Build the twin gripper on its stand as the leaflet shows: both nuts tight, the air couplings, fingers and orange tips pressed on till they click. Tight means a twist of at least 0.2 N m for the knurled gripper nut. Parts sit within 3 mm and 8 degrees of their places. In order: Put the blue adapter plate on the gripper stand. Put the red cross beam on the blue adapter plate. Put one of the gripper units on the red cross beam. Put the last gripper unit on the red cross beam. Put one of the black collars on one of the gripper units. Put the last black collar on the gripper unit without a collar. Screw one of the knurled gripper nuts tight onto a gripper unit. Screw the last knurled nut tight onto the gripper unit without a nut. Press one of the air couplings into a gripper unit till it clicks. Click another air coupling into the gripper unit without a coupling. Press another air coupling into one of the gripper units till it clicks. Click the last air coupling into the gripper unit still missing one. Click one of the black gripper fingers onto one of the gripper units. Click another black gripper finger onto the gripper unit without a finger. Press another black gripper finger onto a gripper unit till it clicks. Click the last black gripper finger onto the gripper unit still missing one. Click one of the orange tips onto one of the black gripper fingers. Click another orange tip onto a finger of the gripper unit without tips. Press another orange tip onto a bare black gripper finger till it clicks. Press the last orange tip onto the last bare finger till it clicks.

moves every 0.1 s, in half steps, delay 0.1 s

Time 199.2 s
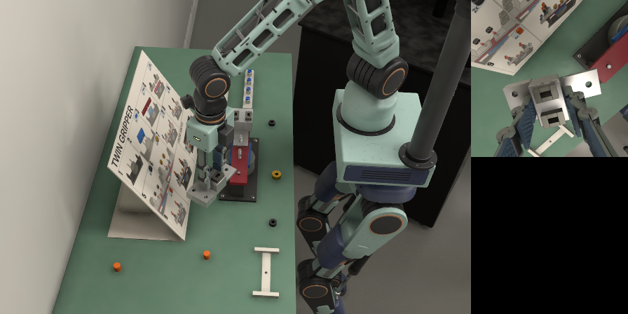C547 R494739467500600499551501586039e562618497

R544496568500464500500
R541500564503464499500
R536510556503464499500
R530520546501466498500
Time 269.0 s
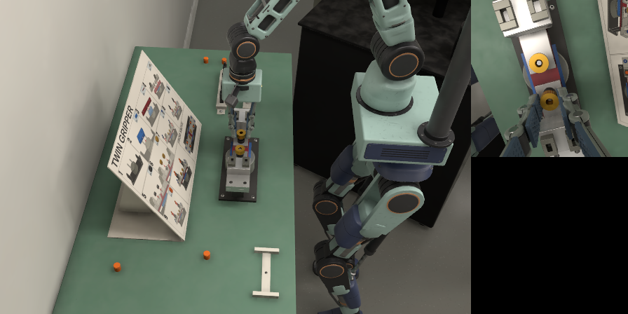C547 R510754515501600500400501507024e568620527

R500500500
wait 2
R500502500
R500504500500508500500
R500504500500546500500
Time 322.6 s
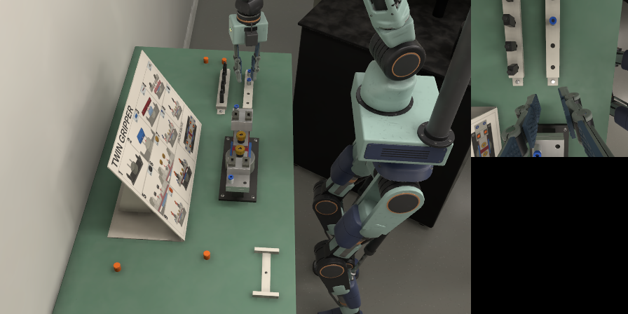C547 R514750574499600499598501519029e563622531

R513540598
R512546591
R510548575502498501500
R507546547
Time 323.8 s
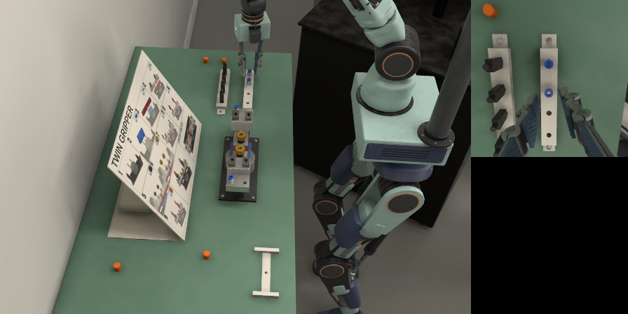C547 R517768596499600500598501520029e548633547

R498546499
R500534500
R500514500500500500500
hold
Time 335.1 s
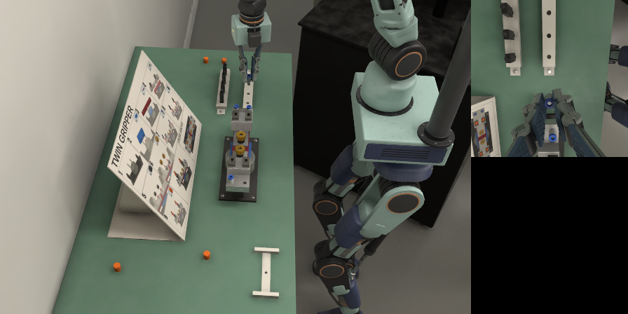C547 R515743557500600501598500519012e575617525

R496470402
R494472401
R494476401497500501500
R493478398
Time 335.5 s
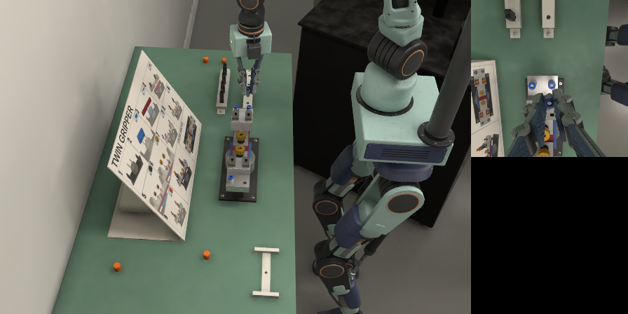C547 R514737535499600500598501519012e584615524

R494480401
R495482399
R496486397
R496492397e498504466
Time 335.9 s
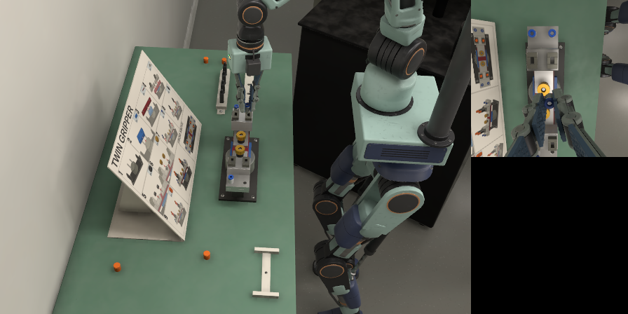C547 R513733513500600500598500519012e586615520

R494500396
R495510399
R496522402
R494536405499500502500
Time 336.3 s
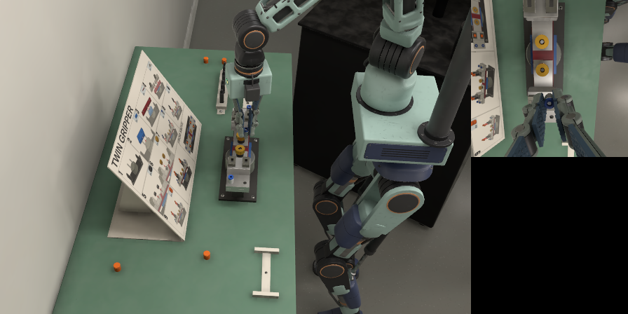C547 R512735490500600500598500519012e583617510

R494550421
R496558435
R497554462
R500544485
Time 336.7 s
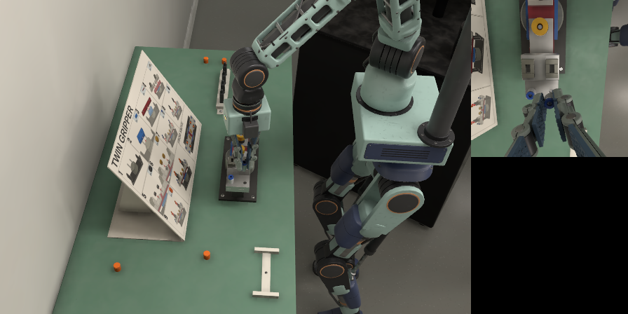C547 R511747476499600501598500519012e577623498

R500524496
hold
hold
hold
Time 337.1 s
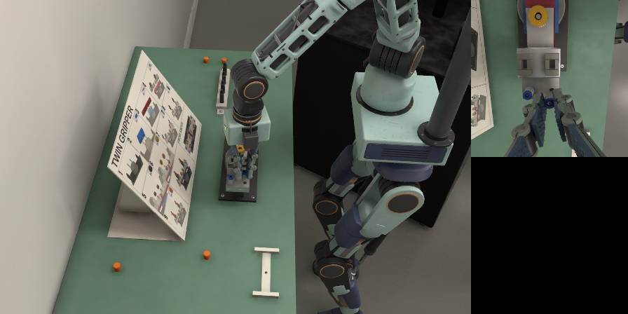C547 R511750475499600500598501519012e576624497

hold
R504506502
R505512502
R504514502
R502512501
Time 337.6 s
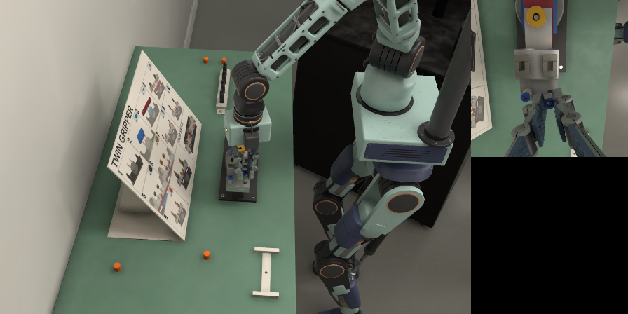C547 R512752475499600500598501519012e575624497

R502512501
R502512501
R500510500
R500510500
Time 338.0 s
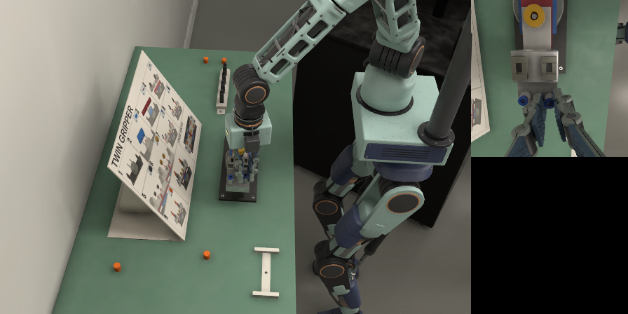C547 R512754476499600500598501519012e574625496

hold
hold
R500512500
R502518501
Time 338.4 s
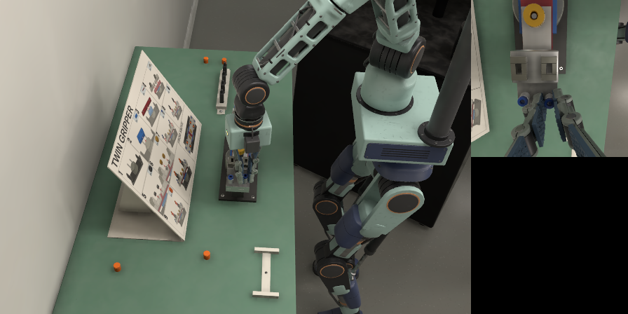C547 R512754476499600500598501519012e574625496

R502520501
R500522500
hold
hold
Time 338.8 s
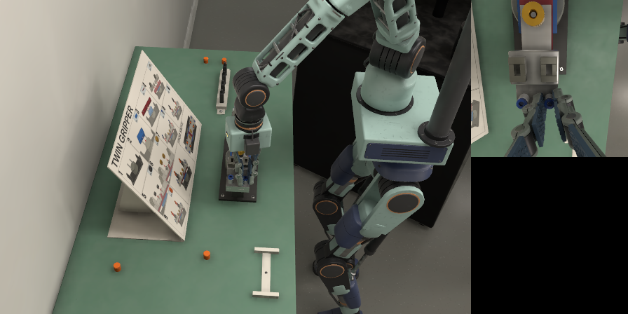C547 R512756476499600500598501519012e573626495

R502510501
R502506501
R502502501
R502498501
hold
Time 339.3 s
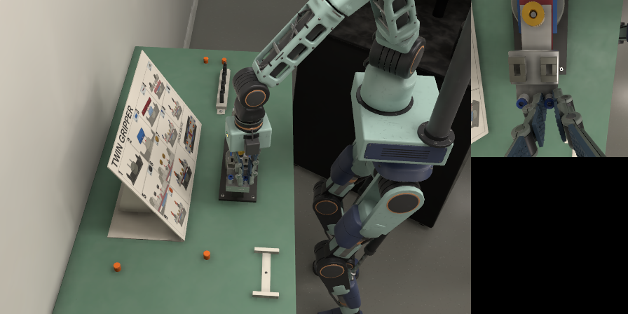C547 R512756476499600500598501519012e574626495

hold
R502484501
R502472501
R500464500
R500470500
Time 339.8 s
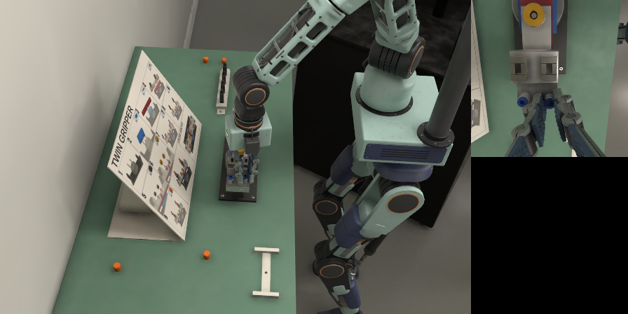C547 R512752476499600500598501519012e576624497

R498488499
hold
R499500502
hold
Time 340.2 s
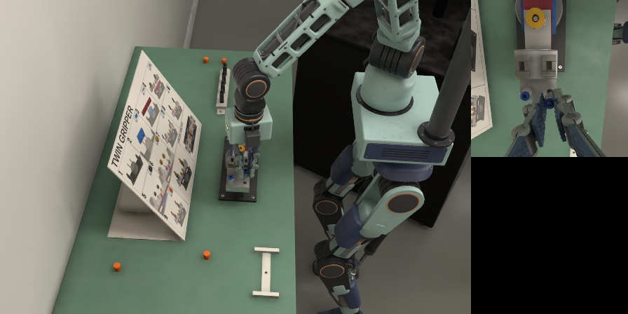C547 R512750476499600500598501519012e576623498

R500500500498500499500
R500498500493500497500
R500496500486500496500
R500494500480500495500
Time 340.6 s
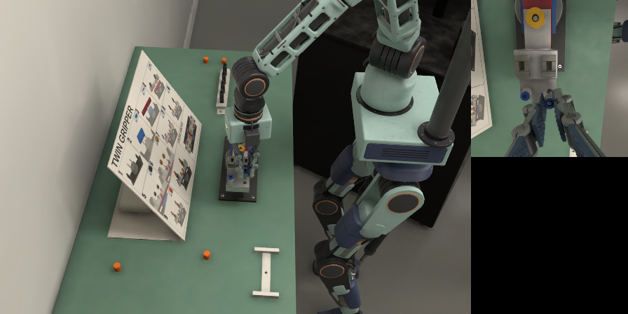C547 R512749476500600498598500519012e576623499

R500494500476500494500
R500500500481500494500
R500508500485500495500
hold
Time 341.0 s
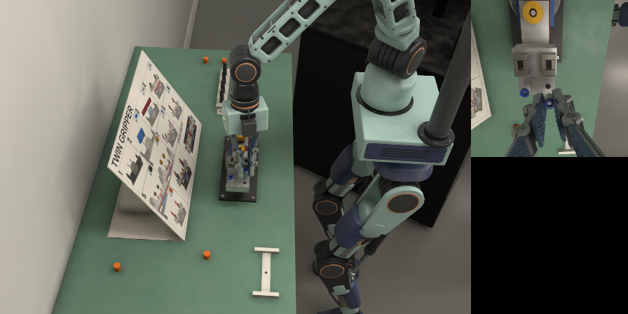C547 R512749476504598482598499519012e572622506

hold
R500500500
hold
hold
hold
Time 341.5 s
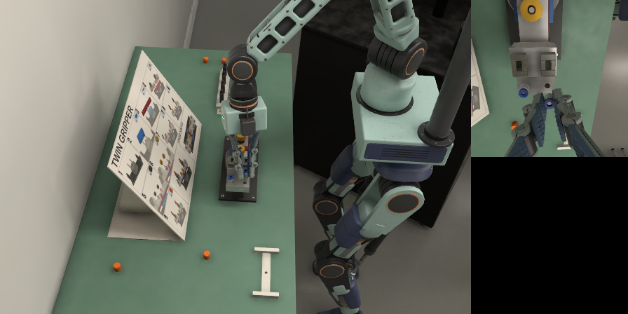C547 R512749476505598479598499519012e572622506

R500508500
R499514502
R499516502
R500514500
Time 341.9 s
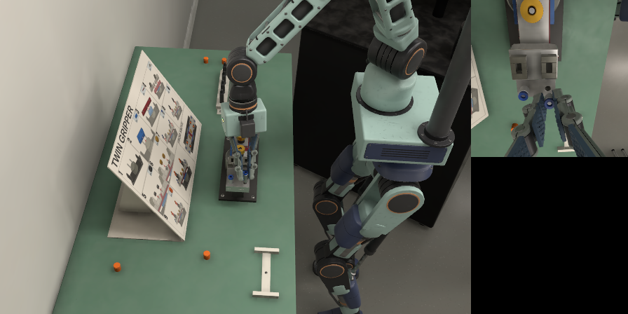C547 R512752476505598479598499519012e570623505

R500512500
R500512500
R500510500
R500512500
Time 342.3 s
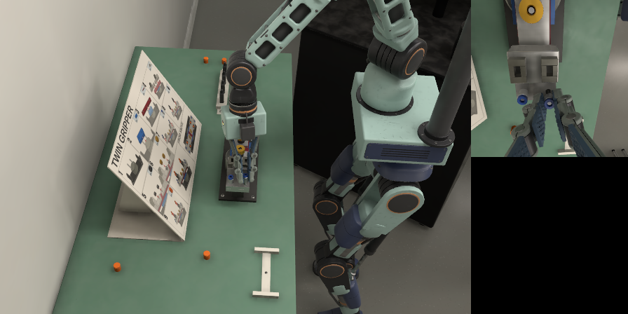C547 R512753476505598479598499519012e569623505

hold
hold
R500504500
R500498500
R499496502
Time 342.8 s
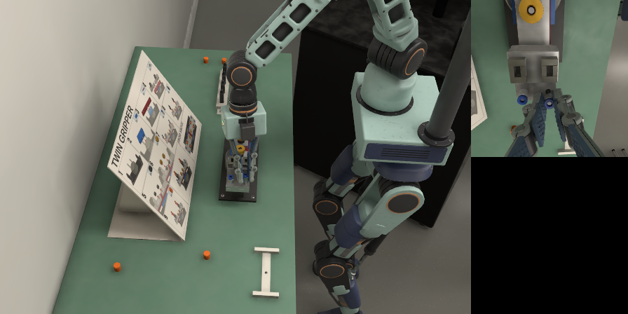C547 R512753476505598479598499519012e569623505

hold
R499502502
R500508500
R500510500
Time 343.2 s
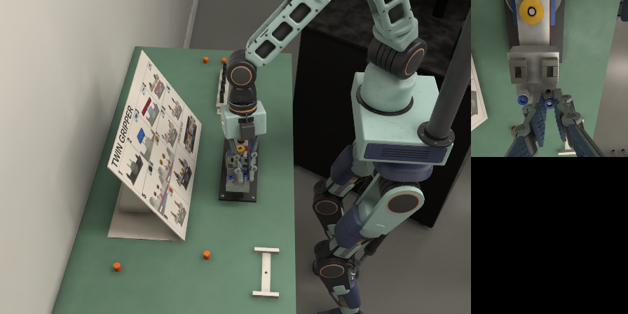C547 R512753476505598479598499519012e569623505

R500512500
hold
hold
R500504500
R500498500
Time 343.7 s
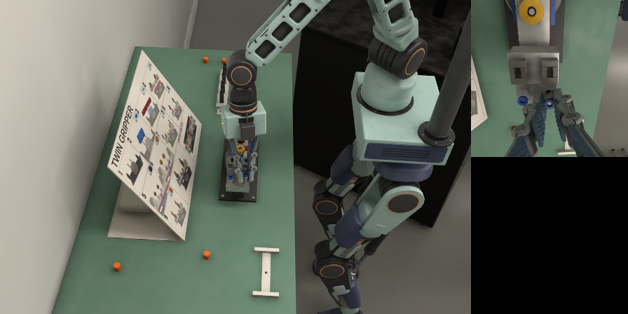C547 R512753476505598479598499519012e569623505

R501496498
R502496496
R502502496
R501508498
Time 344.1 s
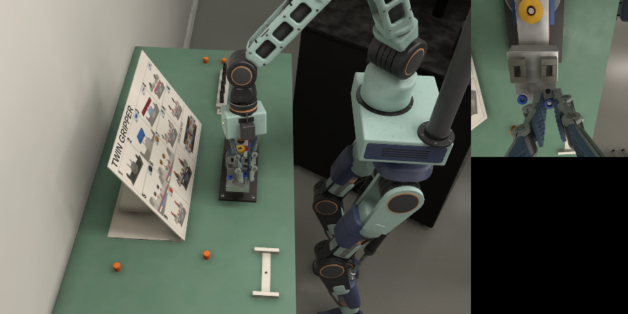C547 R512753476505598479598499519012e569623505

R500510500
R499512502
hold
hold
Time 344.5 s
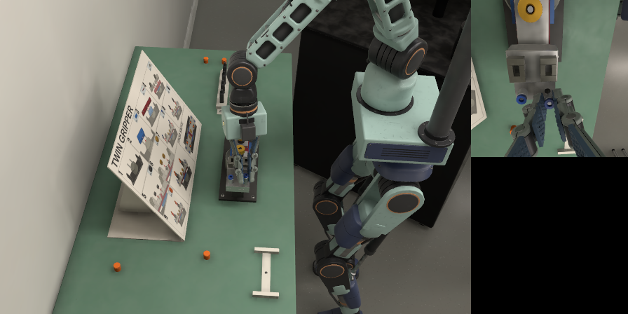C547 R512753476505598479598499519012e569623505

R500504500
R500498500
R497496501
R497496503
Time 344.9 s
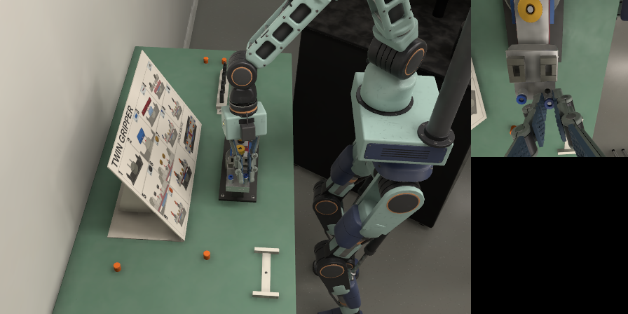C547 R512753476505598479598499519012e569623505

R497504501
R500510500
R500510500
R500512500
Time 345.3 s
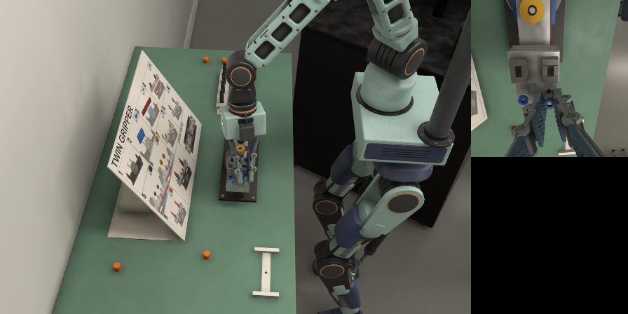C547 R511753476505598479598499519012e569624505

hold
hold
R500504500
R500498500
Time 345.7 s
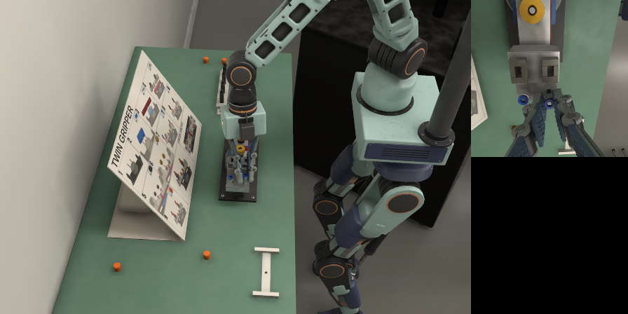C547 R511753476505598479598499519012e569624505

R502496501
R504496502
R504502502
R500508500
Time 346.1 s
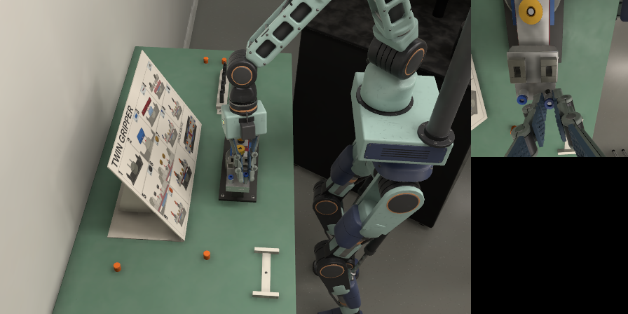C547 R512753476505598479598499519012e570623505

R498510499
R498512499
hold
hold
R501504498
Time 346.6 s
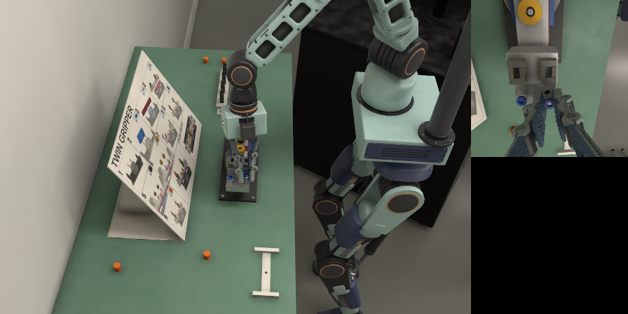C547 R512753476505598479598499519012e569623505

R501496498
R499496497
R497496497
R497504497
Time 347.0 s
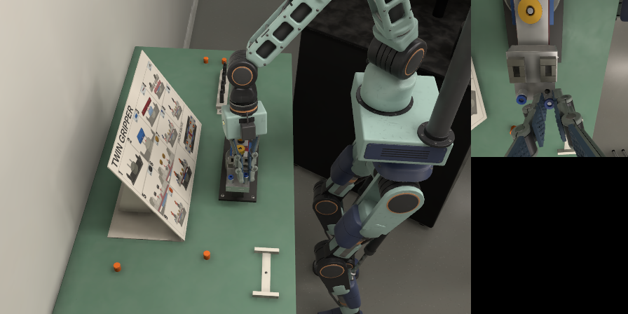C547 R512753476505598479598499519012e570623505

R498510499
R500510500
R500512500e498506490
hold
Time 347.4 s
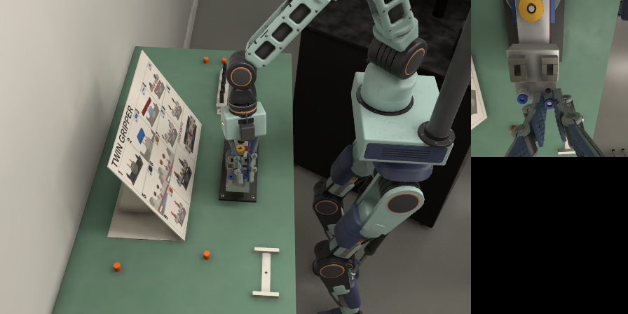C547 R512753475505598479598499519012e569624504

hold
hold
R500504500
R500498500
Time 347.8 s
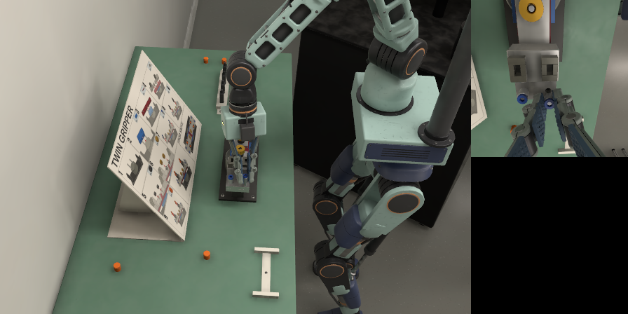C547 R512753475505598479598499519012e569624504

R501496503
R503496503
R501502503
R500508500
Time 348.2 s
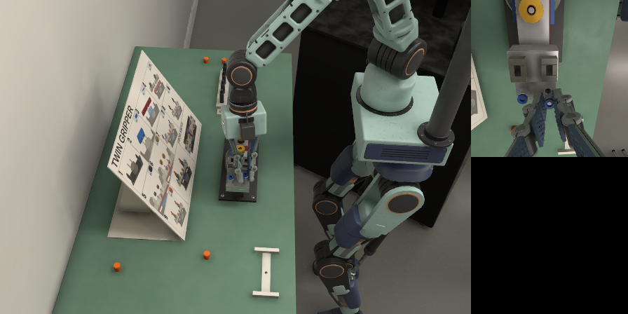C547 R512753476505598479598499519012e570624504

R500510500
R500510500
hold
hold
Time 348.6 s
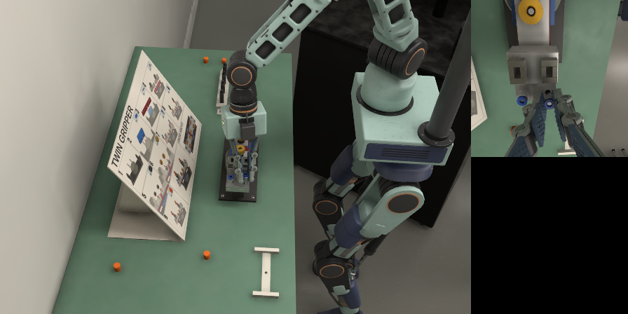C547 R512753476505598479598499519012e569624504

R501504498
R500496500
hold
R497496501
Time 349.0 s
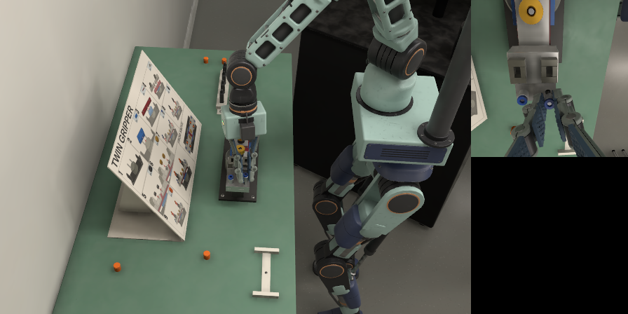C547 R512753476505598479598499519012e570624504

R497504501
R499510502
R500510500
R500510500
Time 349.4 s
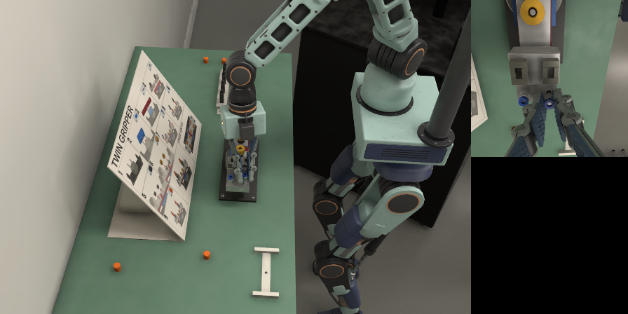C547 R511754476505598479598499519012e569624504

hold
hold
R500502500
R501496498
R503494497
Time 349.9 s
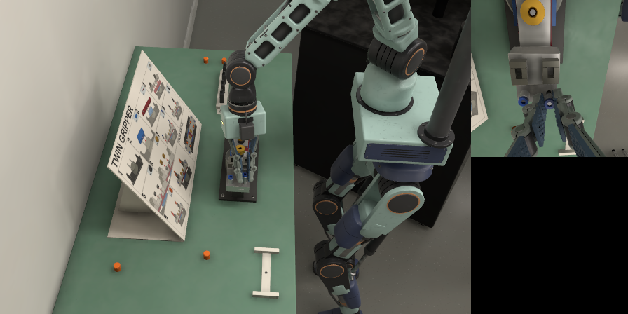C547 R511753476505598479598499519012e569624504

R503496497
R503504499
R501510498
R500510500
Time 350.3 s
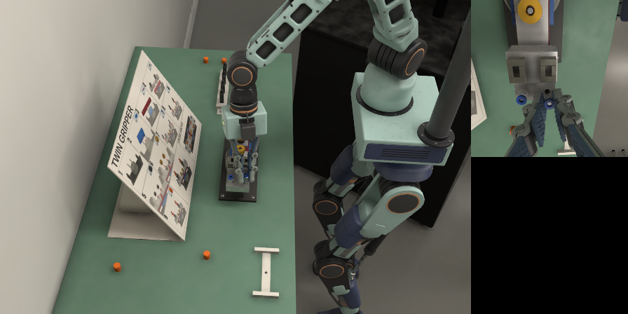C547 R512753476505598479598499519012e570624504

R500510500
R500512500
hold
hold
R500504500
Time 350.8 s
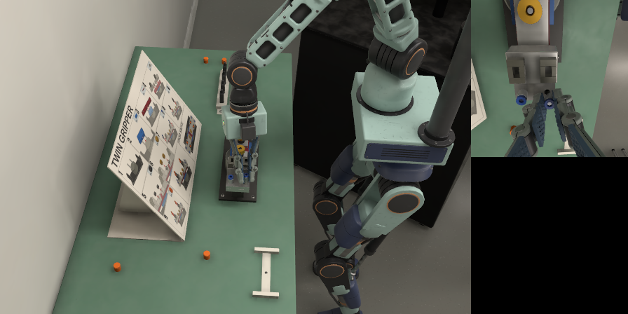C547 R512753476505598479598499519012e569624504

R500496500
R499494502
R498496504
R498504504
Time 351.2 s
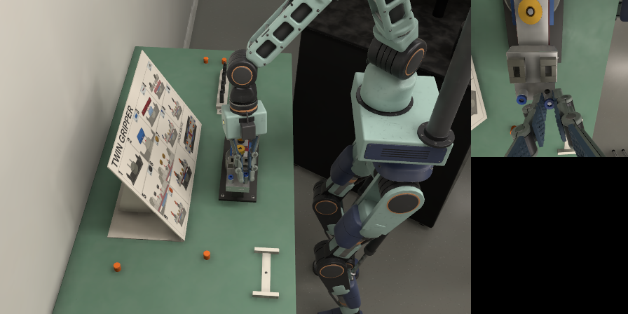C547 R512753476505598479598499519012e570623505

R499510502
R500510500
R500510500
hold
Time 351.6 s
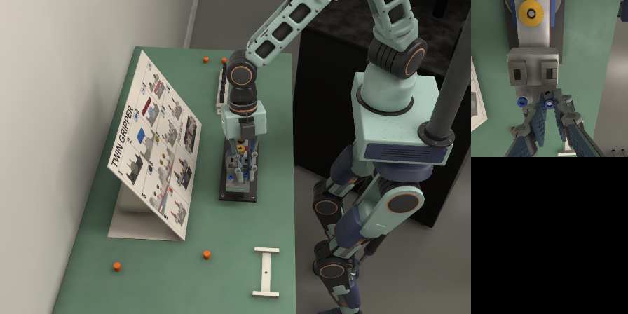C547 R512754477505598479598499519012e569624505

hold
R501502498
R501496498
R498494495
R496496494
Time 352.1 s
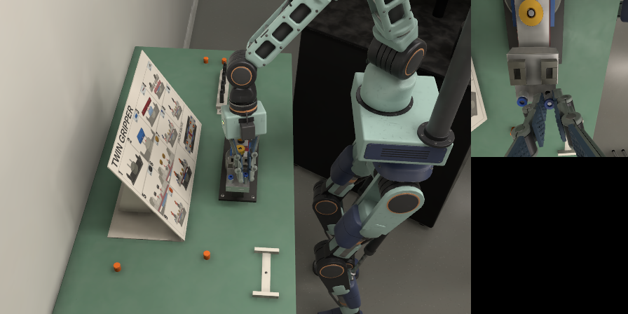C547 R512753476505598479598499519012e570623505

R497504497
R501510498
R500510500
R500510500
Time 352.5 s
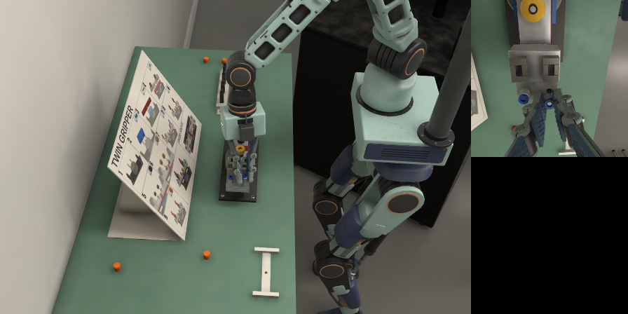C547 R511753475505598479598499519012e569624504

R500512500
hold
hold
R500500500
R500490500503500499500
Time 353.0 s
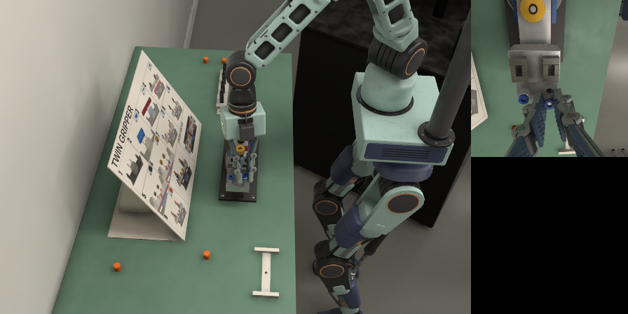C547 R511753476505598479598499519012e569624504

R502482501512500503500
R504482502522500505500
R502486501525500507500
R498490499525500507500
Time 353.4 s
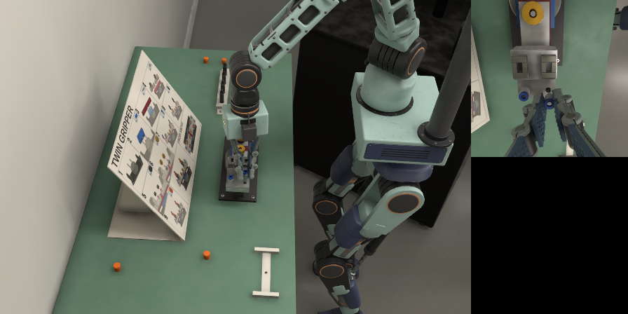C547 R512750476502600492598500519012e574623501

R500494500515500505500
hold
R499500502
hold
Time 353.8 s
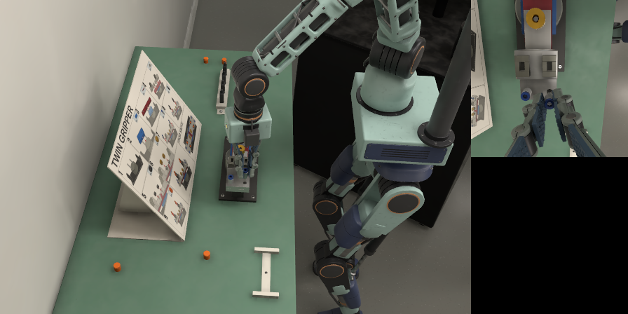C547 R512749476500600499598501519012e576623498

hold
R501508498
R501514498
R500516500
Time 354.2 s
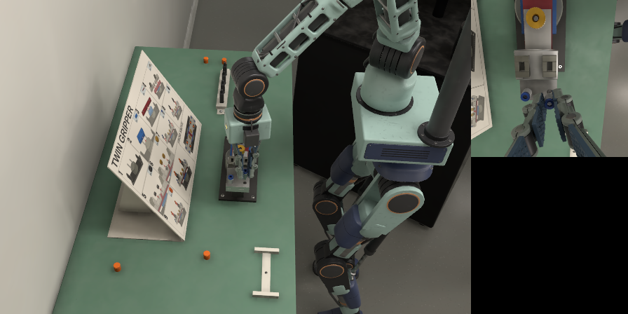C547 R512751476500600499598500519012e575624498

R500514500
R500514500
R500512500
R500510500
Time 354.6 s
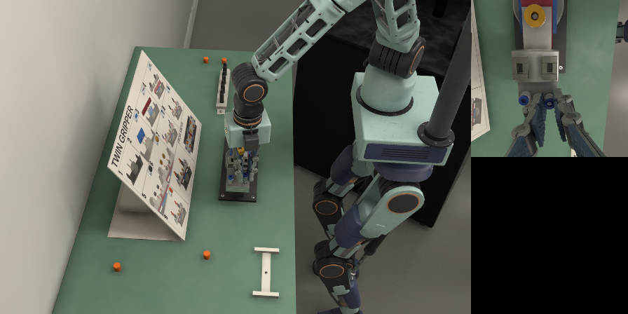C547 R512754476500600499598500519012e574625497

R500508500
hold
R500506500
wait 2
R500510500
R500516500
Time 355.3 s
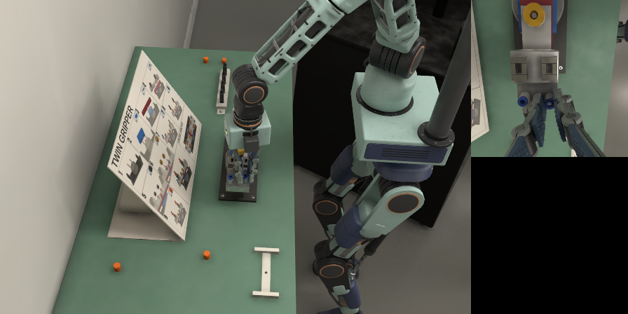C547 R512754476500600499598501519012e574625496

R500520500
R500520500
hold
R500512500
